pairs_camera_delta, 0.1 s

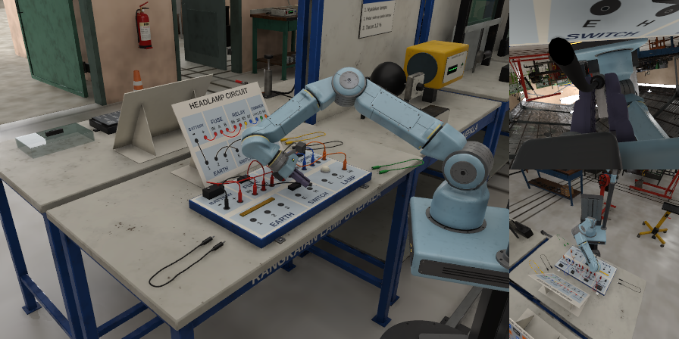R 153 40 1325, 78 62 7, 24 -40 88, 10. Base. Camera 666, 0 -90 -43

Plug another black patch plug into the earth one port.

position x=-15 y=-43 z=-36 rotation rx=+1.0 ry=+4.3 rz=+4.9 grip=-10 | base forward=+0 left=+0 turn_left=+0.0
